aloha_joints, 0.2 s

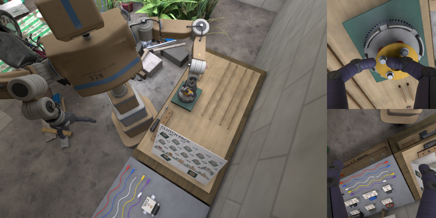R joints 144 27 -112 105 -83 46 72, 340 -228 1274, 0 0 -100, 0 100 0, 126, tips 0 -74 146, 0 74 147. L joints 84 66 -102 107 -74 -7 141, 318 422 956, -1 0 -100, -98 -18 1, 15, tips 0 15 130, 0 -16 131. Torso joints 628. Base. Camera 715 34 1961, -35 16 -92, 49 87 -4
[1.470, 1.151, -1.781, 1.872, -1.293, -0.129, 2.463, 0.12, 0.000, 0.015, 0.130, 0.000, -0.016, 0.131, 2.508, 0.468, -1.954, 1.835, -1.457, 0.805, 1.249, 1.00, 0.000, -0.074, 0.146, 0.000, 0.074, 0.147, 0.628, 0.000, 0.000, 0.000]

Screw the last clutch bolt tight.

[1.471, 1.152, -1.781, 1.873, -1.293, -0.129, 2.461, 0.05, 0.000, 0.011, 0.130, 0.000, -0.011, 0.131, 2.508, 0.468, -1.954, 1.835, -1.457, 0.806, 1.249, 1.00, 0.000, -0.074, 0.146, 0.000, 0.074, 0.147, 0.628, 0.000, 0.000, 0.000]
